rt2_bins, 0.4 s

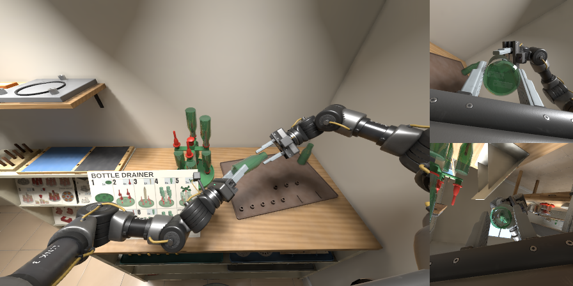R 506 -258 300, -16 88 -45, -81 -38 -45, 39. L 458 -153 300, 58 -80 17, -61 -28 74, 49. Base. Head -9 40. Camera 134 -13 712, 75 -12 -65, -15 -99 0

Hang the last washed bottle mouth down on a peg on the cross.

0 128 127 128 128 128 128 124 128 129 128 128 128 128 164 128 128 128 128 128
